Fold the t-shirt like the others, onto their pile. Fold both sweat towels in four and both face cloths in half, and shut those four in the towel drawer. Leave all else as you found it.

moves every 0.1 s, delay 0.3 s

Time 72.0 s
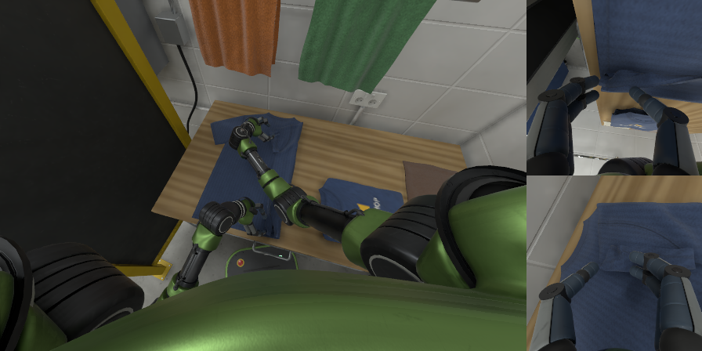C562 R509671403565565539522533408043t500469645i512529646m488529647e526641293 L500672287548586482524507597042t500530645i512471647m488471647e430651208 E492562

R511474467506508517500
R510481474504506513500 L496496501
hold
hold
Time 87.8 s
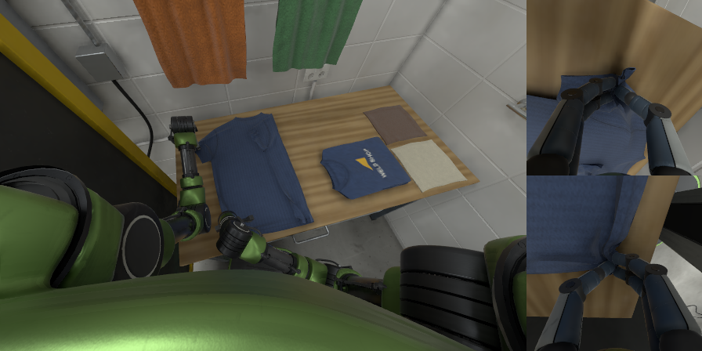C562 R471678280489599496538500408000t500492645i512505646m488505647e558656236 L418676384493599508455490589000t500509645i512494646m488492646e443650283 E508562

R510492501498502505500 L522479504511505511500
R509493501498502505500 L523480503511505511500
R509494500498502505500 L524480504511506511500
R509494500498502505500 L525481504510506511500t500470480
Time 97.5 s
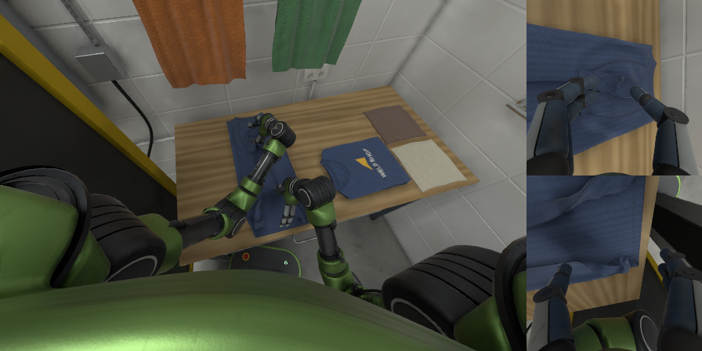C562 R517663300472595484520489403126t500426646i512573647m488573647e562655225 L491659389452580536494456590044t500531646i512470647m488470647e472647285 E508562

R486496504493517511500t500512500i500489500 L512495500504492479500t500496500i500503500m500503500
R484496506492518512500t500511500i500490500m500489500 L513495501505492476500t500491498i500506499m500506499
R484496507491519513500t500511500i500489500m500489500 L514494501505491475500t500501500i500501500m500501500
R485496508491519513500t500511500i500489500m500488500 L513495502505491475500
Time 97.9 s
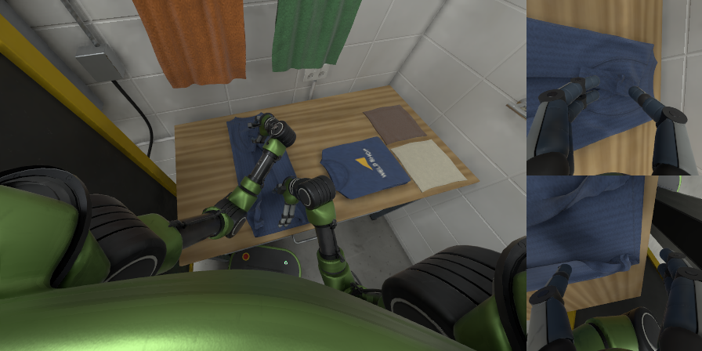C562 R515662301467593483514487402114t500434646i512565647m488565647e561656225 L493659389458584536487456589035t500526645i512474646m488474646e472647285 E508562

R486496509491519513500t500511500i500489500m500489500 L513494502505491475500t500504501
R487496510492519513500t500511500i500489500m500489500 L513495502505491475500
R488497511492520513500t500511500i500489500m500488500 L513495502504490475500
R488497511492520513500t500511500i500489500m500488500 L513496503504490476500
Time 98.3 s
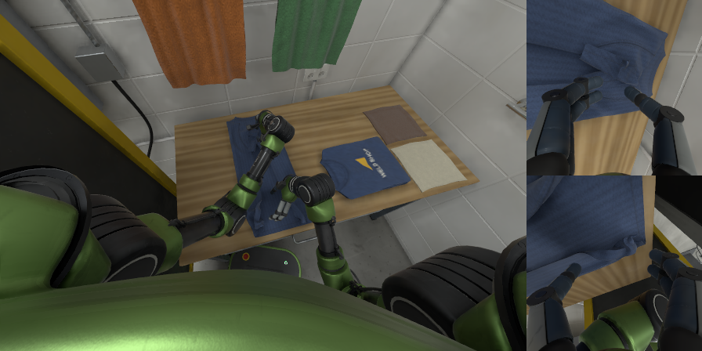C562 R511661303453586482498479402092t500445646i512554647m488554647e561656226 L497658389475590537469457585031t500524645i512476646m488476646e471646286 E508562

R489497512491520513500t500511500i500489500m500488500 L513496504504489476500
R489496513491519513500t500512500i500488500m500488500 L514496504504489476500
R490496515491519514500t500512500i500488500m500488500 L513496504504489476500
R490497516491519513500t500504499i500497499m500497499 L513496504504489476500
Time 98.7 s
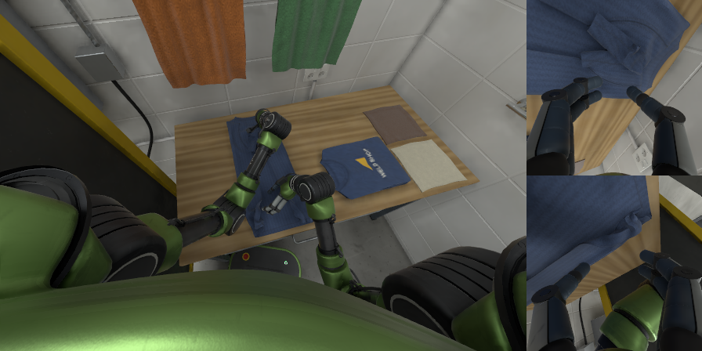C562 R506660307436576487479468408063t500459646i512540647m488539647e560656227 L502657390498592540448465578034t500526646i512476646m488475646e470646287 E508562

R492497516492519513500t500515496i500489497m500489497 L511497503503489476500
R494498512494514510500t500502500i500498500m500499500 L510497503503489477500
Rt500512497i500490498m500491498 L507498502502492483500
Rt500497501i500499501m500501501
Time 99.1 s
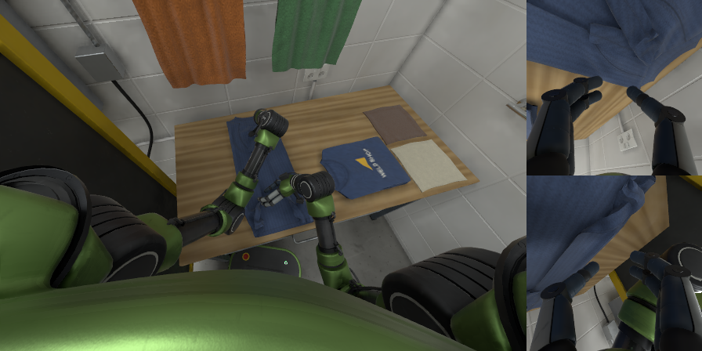C562 R503659311425566494468456416041t500470646i512530647m488528647e560656227 L506656392515588544433476570034t500526646i512476646m488475646e470646287 E508562

Rt500506499i500496500m500496500
R500499499500501500500t500495502i500502501m500503501 L500499499
Rm500502501
hold
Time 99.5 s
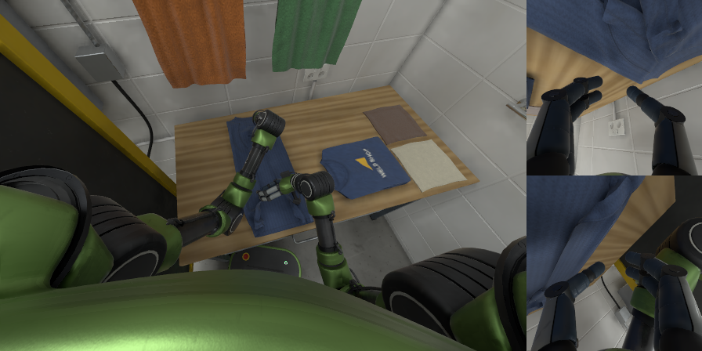C562 R501658314420559500463449422027t500479644i512523645m488522645e560656227 L510655393527583548423489563034t500526646i512476646m488475646e469647287 E508562

hold
hold
R503499508497507504500 L494499504501495494500
R508499517495513507500 L488499509502491488500
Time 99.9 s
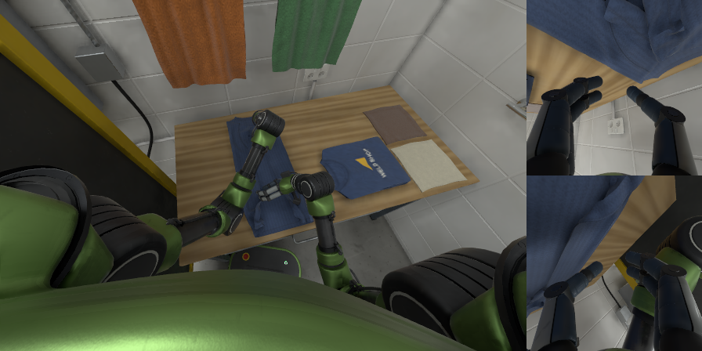C562 R501658314420559500462449423033t500474646i512524646m488525647e560656227 L510655393528583549423490562034t500526646i512476646m488475646e469647287 E508562

R512499524493519510500 L483498513503487482500
R514499527493521511500 L481498514503485480500
R514498527493522512500 L480498514503484480500
R515498527493523512500 L481498513503484480500
R516498526492523513500 L482498512503484480500
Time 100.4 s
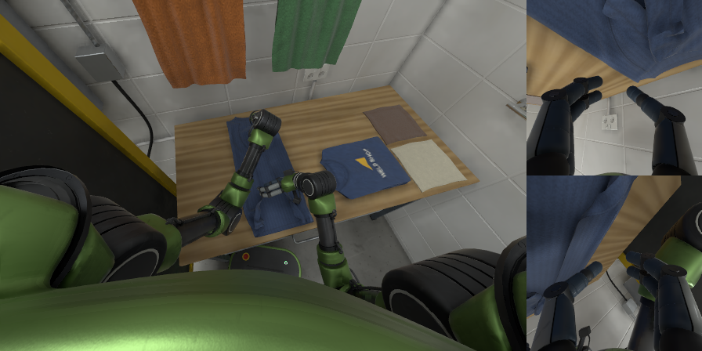C562 R503658319417555507457443429033t500474646i512525646m488525647e559656227 L507655395532579552418496557034t500526646i512476646m488475646e467647287 E508562

R517498526492523513500 L481499512503484480500
R519498526493523513500 L482499512503484479500
R519498526493522513500 L481499511503484479500
R520498525493522514500 L482499510503484479500
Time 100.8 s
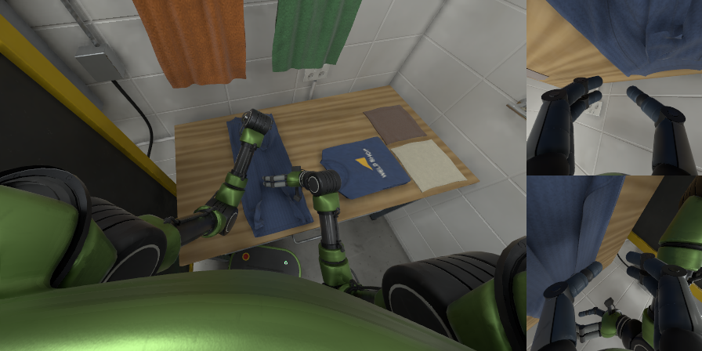C562 R508657329413543525450431448033t500474646i512525646m488525647e559656227 L501654401540568562410516540034t500526646i512476646m488475646e463648286 E508562

R521498525493522514500 L481499510503484480500
R521498524493522514500 L482498509503484480500
R522499524493522514500 L482499509503484479500
R522498523493521514500 L482499508503484479500
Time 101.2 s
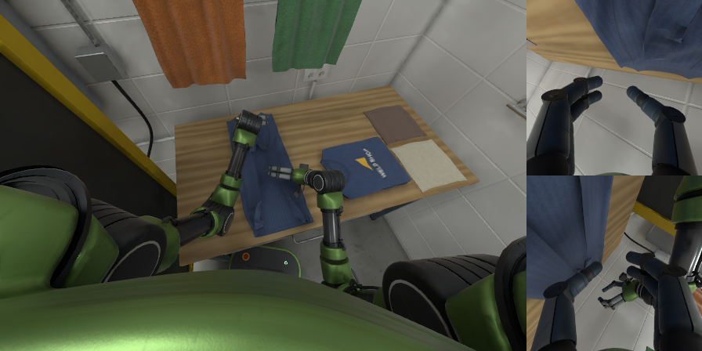C562 R515656338416533543451420466033t500474646i512525646m488525647e558656228 L495654404542557571410536525034t500526646i512476646m488475646e460649285 E508562

R523498522493521514500 L482499507503484479500
R523498522492521515500 L482499506503484479500
R524498521492521515500 L482499505502484479500
R524498520493521515500 L483499505502484478500
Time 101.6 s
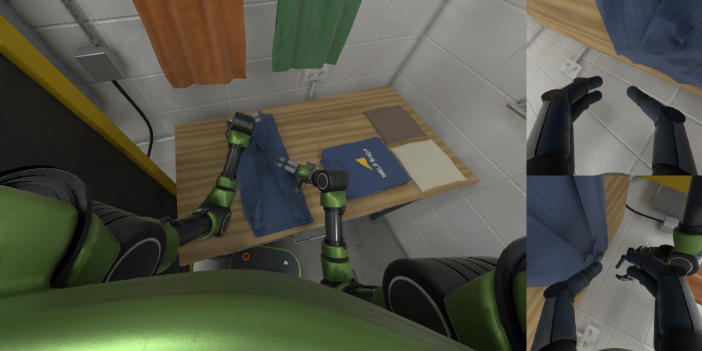C562 R522656346423525559458411484033t500474646i512525646m488525647e558656229 L490653408541545580417555511034t500526646i512476646m488475646e458650284 E508562

R524498519493521515500 L483499504502484479500
R524498518493521515500 L483499503502484479500
R525498517493520516500 L483499502501484479500
R524499516493520516500 L483499502501484478500
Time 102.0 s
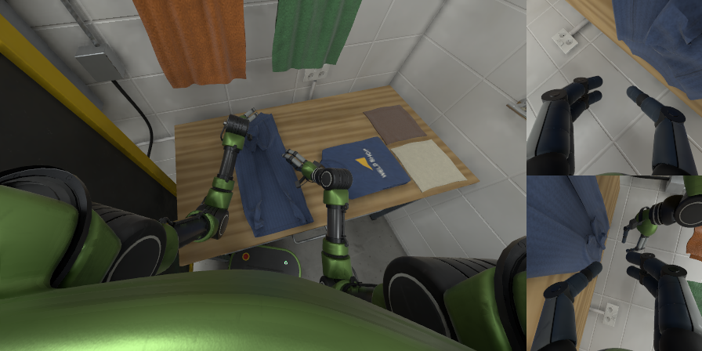C562 R528655352433520572469405498033t500474646i512525646m488525647e557656230 L485653410536535586429570501034t500526646i512476646m488475646e457650283 E508562

R525499515492520516500 L484500501501484478500
R524498514492520516500 L484500500501484478500
R524498513492520516500 L484500499500484479500
R523498512493520516500 L485500497500484479500
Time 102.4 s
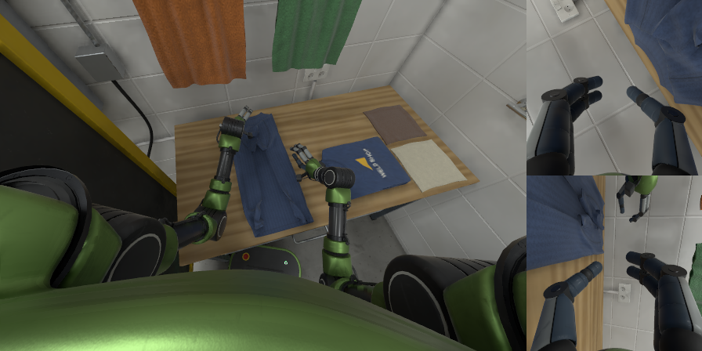C562 R536655358448516584487401510033t500474646i512525646m488525647e557656231 L479653411528527592448585491034t500526646i512476646m488475646e455651281 E508562

R523499510492519516500 L486500496499484479500
R523499509492519516500 L487500495499484478500
R522499509492519516500 L487499495498484478500
R521499508492519516500 L487499495498484478500
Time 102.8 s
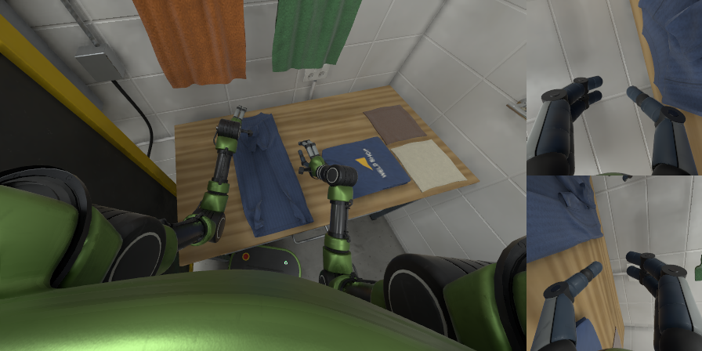C562 R545655363466516593510403520033t500474646i512525646m488525647e557656234 L474653411515520597474595484034t500526646i512476646m488475646e454652279 E508562

R520499507492519516500 L488499495498484479500
R519499506492519517500 L488500495498484479500
R519499505492518517500 L489500494497484479500
R518499504492518517500 L491500492496485479500
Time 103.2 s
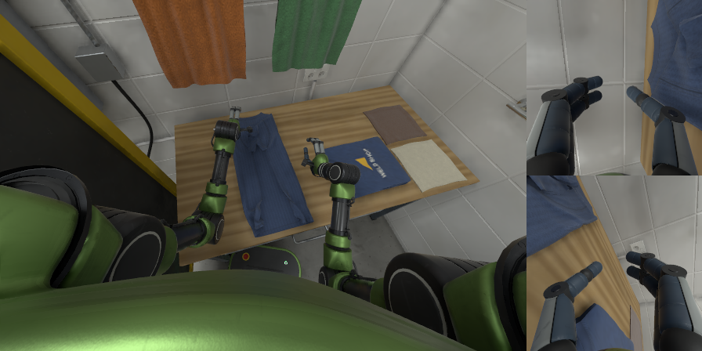C562 R553655367483519597532408524033t500474646i512525646m488525647e558656236 L469653410503520598501598480034t500526646i512476646m488475646e453652278 E508562

R517499503491518517500 L492500491496485479500
R516500502491518517500 L493501489496485479500
R514500501491518517500 L494501489495485478500
R513500500491518517500 L496501488494485478500
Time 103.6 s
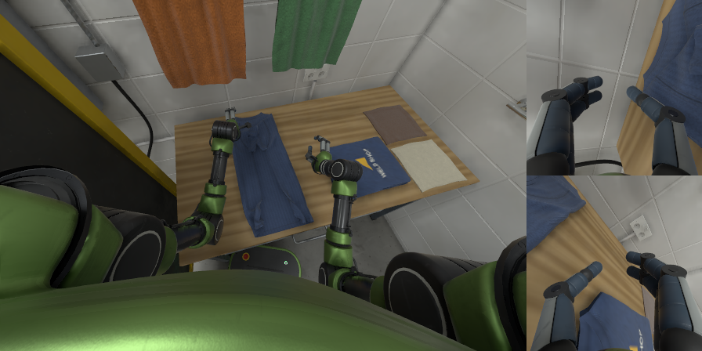C562 R558655368496525597550417524033t500474646i512525646m488525647e558656238 L466653409492524597524595479034t500526646i512476646m488475646e453652278 E508562

R512499500491518517500 L497500488494485479500
R512500499491518517500 L498501487493485479500
R511500498490517517500 L499501486493485479500
R508500496490517517500 L500501484492485479500
